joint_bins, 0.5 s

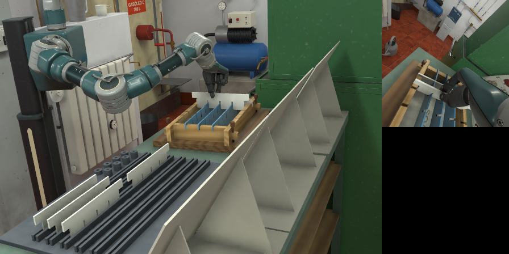R joints 69 35 -53 81 86 -76 -27, 625 -79 118, 0 2 -100, 43 90 2, 0, tips 15 39 125, 23 52 126, 6 54 125, -10 43 56, -22 41 51. Torso joints 659. Base. Camera 719 -1637 551, -11 94 -34, 99 9 -7

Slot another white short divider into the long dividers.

123 128 127 128 126 132 126 1 128 128 128 128 128 128 128 128 128 128 128 128 128 128 128 128 128 128 128
